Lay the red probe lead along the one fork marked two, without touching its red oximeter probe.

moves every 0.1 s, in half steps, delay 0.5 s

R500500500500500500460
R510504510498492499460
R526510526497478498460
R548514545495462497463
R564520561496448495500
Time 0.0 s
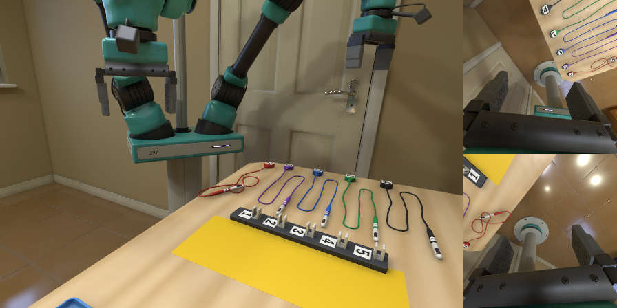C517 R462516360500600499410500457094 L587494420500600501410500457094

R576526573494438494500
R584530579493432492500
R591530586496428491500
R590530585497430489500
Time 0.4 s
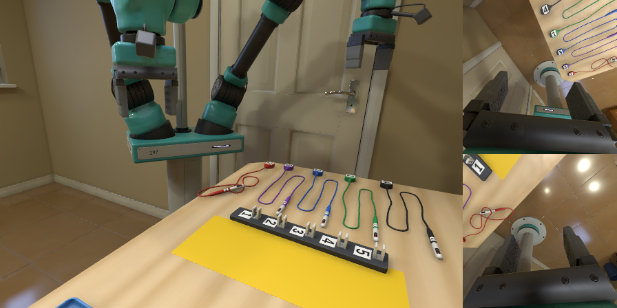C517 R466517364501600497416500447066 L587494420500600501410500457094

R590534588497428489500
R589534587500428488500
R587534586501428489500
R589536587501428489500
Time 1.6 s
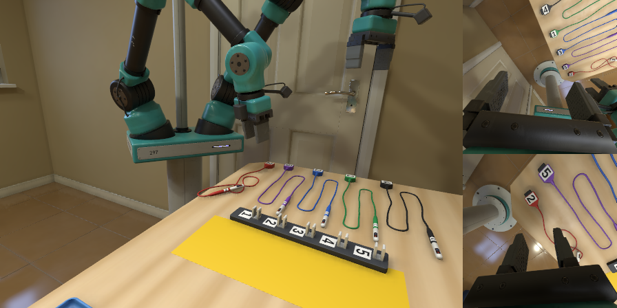C517 R522540420520597513556500417042 L587494420500600501410500457094

hold
hold
hold
R505518498
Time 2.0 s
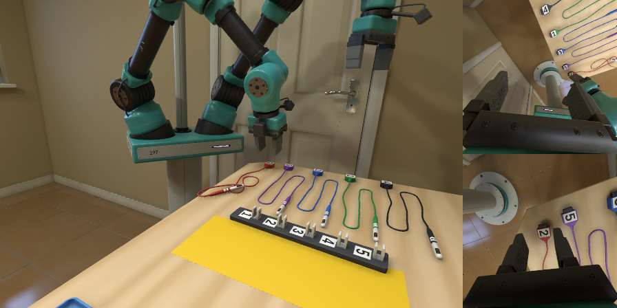C517 R531551430517596524582500442042 L587494420500600501410500457094

R508534498
R505538498
R503532499500500500460
R502520501500500500460
R500508500500500500460
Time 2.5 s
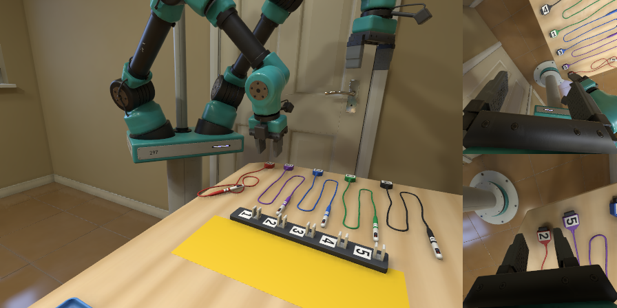C517 R531552430517596524582500443042 L587494420500600501410500457094

R500502500
hold
hold
hold
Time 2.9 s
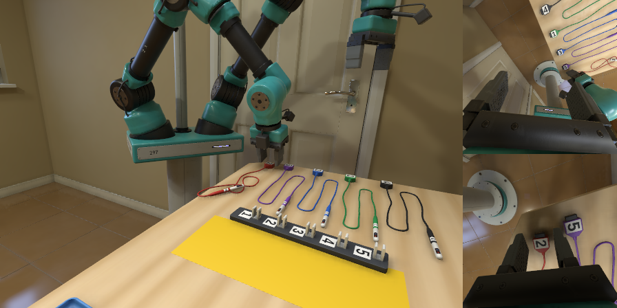C517 R532559429517596524582500443041 L587494420500600501410500457094

hold
R506480490500520500500
R515460474500544500500
R525454448500566500500
R533460422500582500500
R532470408498586499500
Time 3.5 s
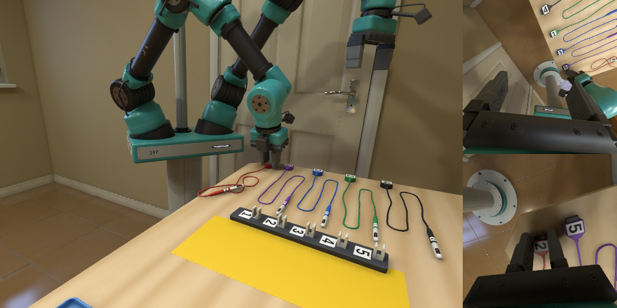C517 R532560429517596524582500443025 L587494420500600501410500457094

R527480403498586499500
R521488406500582500500
R516490403499582502500
R510494400497584501500
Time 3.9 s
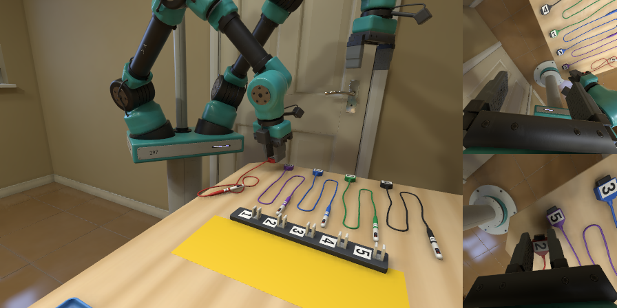C517 R535553423523596518561500421025 L587494420500600501410500457094

R503498401497584501500
R495500403498582499500
R489502402498582499500
R477504395499588502500
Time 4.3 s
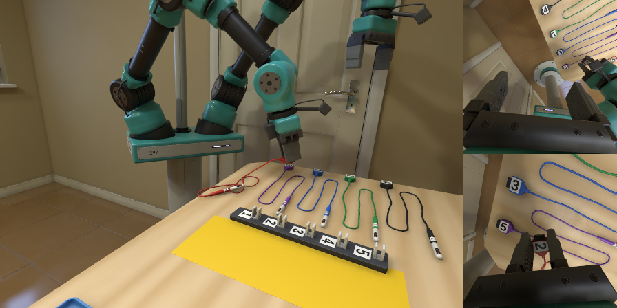C517 R541548403530595501501501400025 L587494420500600501410500457094

R467506392499596502500
R453508388499604502500
R441510393499604502500
R434512405499596502500
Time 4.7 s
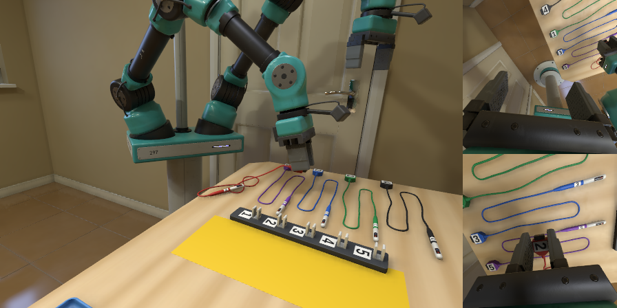C517 R542547381524595483441500419025 L587494420500600501410500457094

R434512421499586502500
R445510443499568502500
R458510460499550502500
R479506481499526502500
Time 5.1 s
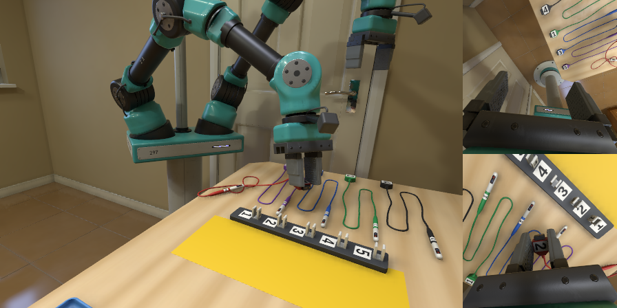C517 R536547357507596472402501479025 L587494420500600501410500457094

hold
hold
R500500500500500500500
hold
